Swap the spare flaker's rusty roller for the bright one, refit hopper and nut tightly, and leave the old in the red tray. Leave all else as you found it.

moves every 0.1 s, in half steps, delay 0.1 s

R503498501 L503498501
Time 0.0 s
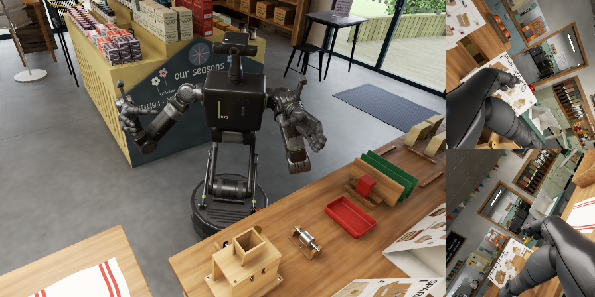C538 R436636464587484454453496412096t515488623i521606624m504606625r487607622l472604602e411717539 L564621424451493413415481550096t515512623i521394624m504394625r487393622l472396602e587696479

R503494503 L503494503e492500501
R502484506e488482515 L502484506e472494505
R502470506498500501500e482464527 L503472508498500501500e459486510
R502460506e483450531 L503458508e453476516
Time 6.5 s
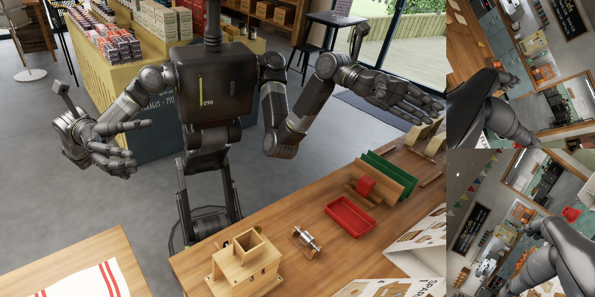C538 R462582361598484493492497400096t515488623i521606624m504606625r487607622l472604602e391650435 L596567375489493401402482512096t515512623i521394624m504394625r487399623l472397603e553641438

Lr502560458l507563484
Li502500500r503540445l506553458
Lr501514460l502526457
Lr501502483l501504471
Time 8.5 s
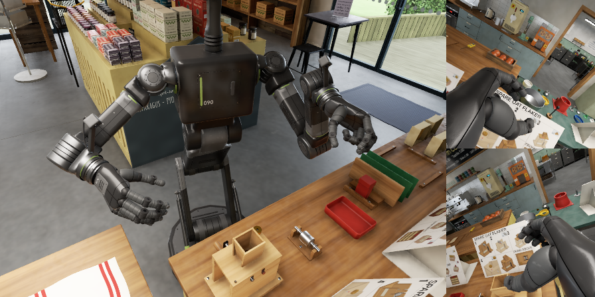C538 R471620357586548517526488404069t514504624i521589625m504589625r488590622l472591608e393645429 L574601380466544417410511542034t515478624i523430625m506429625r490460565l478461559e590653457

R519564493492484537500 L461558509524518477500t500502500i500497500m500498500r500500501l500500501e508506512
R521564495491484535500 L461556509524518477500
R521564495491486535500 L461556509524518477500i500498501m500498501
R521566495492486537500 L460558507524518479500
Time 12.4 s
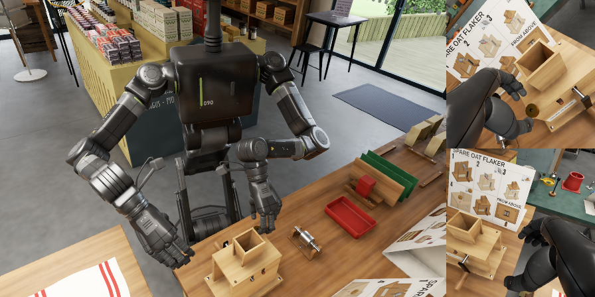C538 R479654353539589524554500416070t514504624i521589625m504589625r488590622l473591609e403642419 L532675383500600500460500592038t515480624i523427626m506427626r490460566l478461560e584650450

L501532502498504501500
L499524503
L501514502
L501506502
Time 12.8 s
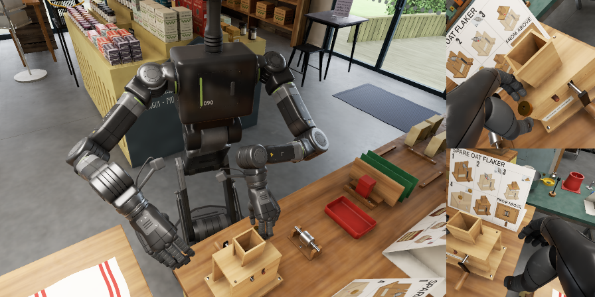C538 R479654353539589524554500416070t514504624i521589625m504589625r488590622l473591609e403642419 L532680382500600500461500592038t515480624i523427626m506427626r490460566l478461560e584652452

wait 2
Li500501500m500501500
Lt500495501i500507500m500507500
Lt500489501i500511500m500511500
Lt500495499i500503499m500503499l501500499
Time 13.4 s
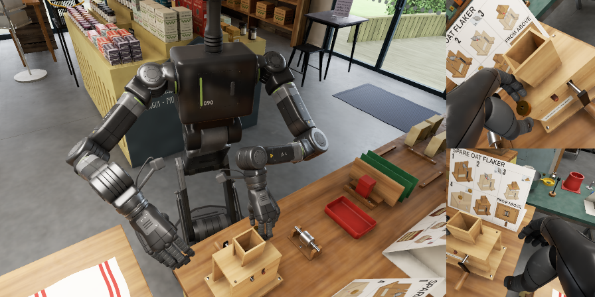C538 R479654353539589524554500416070t514504624i521589625m504589625r488590622l473591609e403642419 L532681382500600500461500592036t515479624i524428626m506428626r490460566l478461560e584652453

Lt501482496i499509498m500508497r500500498l501500498
Lt500498499i500501499m500501499r500499500l501500500
Lt501485496i499508498m500508498r500500499l500500499
Lt503473490i499512496m500513495r500500497l500500498
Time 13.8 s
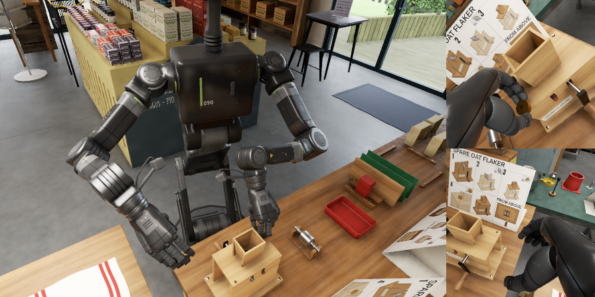C538 R479654353539589524554500416070t514504624i521589625m504589625r488590622l473591609e403642419 L532681383500600500462500592021t515472624i523437625m506435624r490460565l479461559e584652453

Lt504464485i498517495m499517493r500500497
L503496501500480500500i498515495r500500497l501500497
L503496501500450500500m499516493r500500497
L503498501500426500500t504467485l501499498e433502472
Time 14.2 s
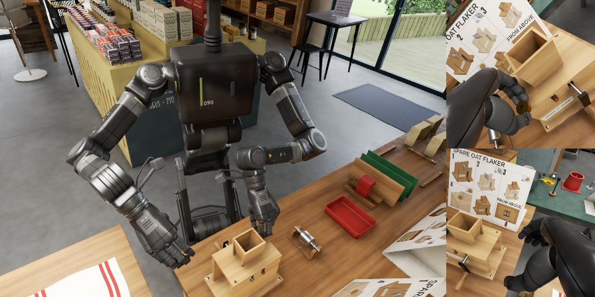C538 R479654353539589524554500416070t514504624i521589625m504589625r488590622l473591609e403642419 L532681383500600500454500589018t515470624i524439625m505437624r490460562l479461556e583652452

L501498502500418500500t504469487i498512495m500514494r500500497l500500498e431492467
L498498501500422500500t503474490i498510496m500512495r500499497l500500498e464436445
L499498503500426500500t503477492i498509497m500511496l500500498e489388432
L503498501500434500500t503479493r500499498l500499498e491380437
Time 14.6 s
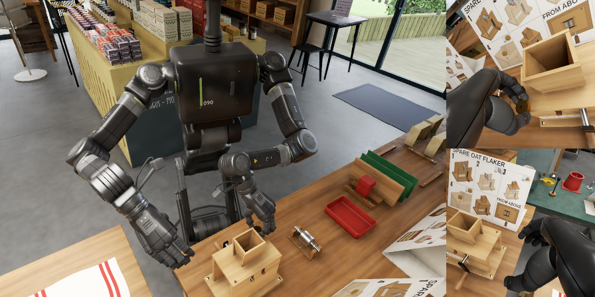C538 R480654353539589524554500416070t514504624i521589625m504589625r488590622l473591609e403642419 L532681382500600499412500548018t514469624i524438625m505436625r490459558l479460553e573643442

L503498503502456499500t503480493i498509497e488426464
Lm500511495r499499498
L501498504l500499499
L501498504501500502500t503478492i499510497m500512495r499499499
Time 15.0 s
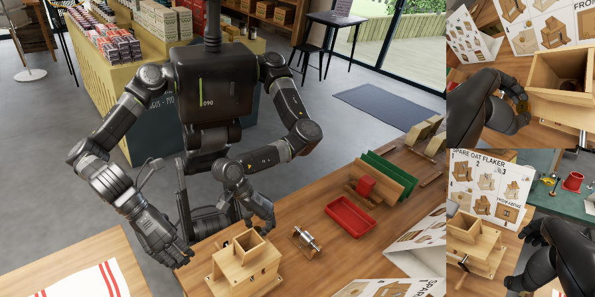C538 R479654353539589524554500416070t514504624i521589625m504589625r488590622l473591609e403642419 L532681382501600500405501530018t515470624i523437625m506436625r490458556l478459552e571633437

Lt504474490i498512496m500514494r500498499l500499499
Lt502487496i499506498m500507497r500499500
Lt499500500i499500500m499500500r500501500l500501501
Lt499501500i500499500m500499500l500501501
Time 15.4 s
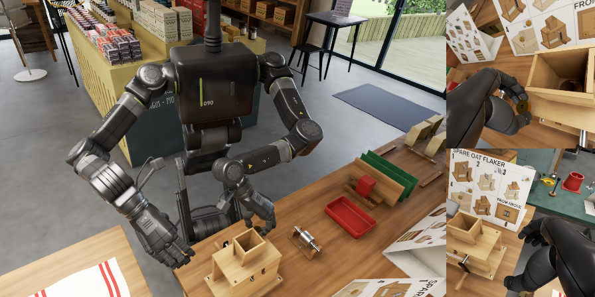C538 R479654353539589524554500416070t514504624i521589625m504589625r488590622l473591609e403642419 L532681382500600500405500530022t515472624i524436625m505434625r490459556l478459552e571633437

Lt499502500i500498500m500498500
Lt500502500i500498500m500498500
Lt500502500i500497500m500497500
Lt500503500i500497500m500496500
Lm500498500
Lt500502500r500500502l501500502
Li500499500m501500500r500501506l501501503
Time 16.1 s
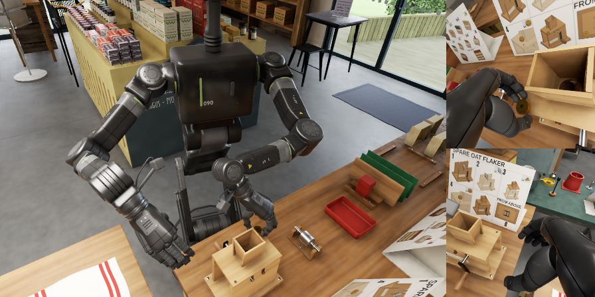C538 R479654353539589524554500416070t514504624i521589625m504589625r488590622l473591609e403642419 L532681382500600500405500530029t515475624i524432625m505430625r490459556l478459552e571633437

L509498501499500498500t500501500i500499500r500501505
L518498498498500494500l501502503e506486498
L524498485498500494500i500499500r500500502l501502503e504474492
L523498469r500500502e495464487
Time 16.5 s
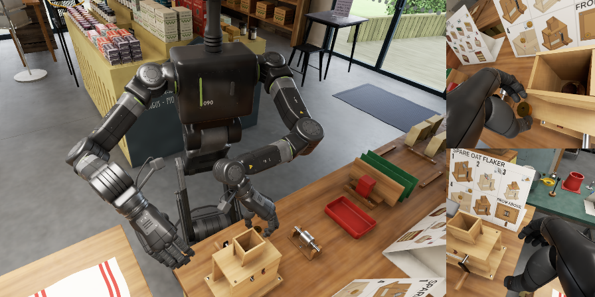C538 R479654353539589524554500416070t514504624i521589625m504589625r488590622l473591609e403642419 L534681382502600499405502531033t514478624i524431625m506430625r490460562l479461556e572633437

L496498470r500500502e477462483
L448498491t502491499r500500502l500500501e445478481
L435498520r500500502e452498489
L472496541497500499500t500498500r500500502l500499501e496502499
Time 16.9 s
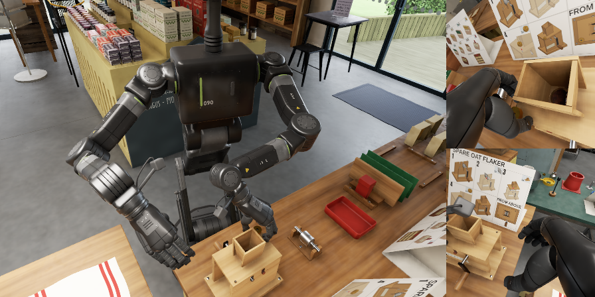C538 R480654353539589525554500416070t514504624i521589625m504589625r488590622l473591609e403642419 L529681378503600499405503530031t515476624i524430625m506430625r490460564l479462558e567626434

L508496552t500501500e531492504
L512498566m498509498l500499501e535486505
L525500548503500501500m498512497e537468502
L557500512i498509499m499510497e546452503
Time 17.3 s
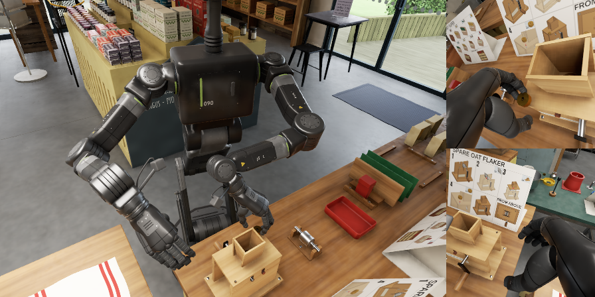C538 R480654353539589525554500416070t514504624i521589625m504589625r488590622l473591609e403642419 L530681387504600498405504530037t515476624i526420626m507428626r490460566l478461559e570625435

L560498477i498511499m500502500e535458503
R500498500 L523496462i499503500m500498501e496476495
L491498461i500500501
L496498453t505497501
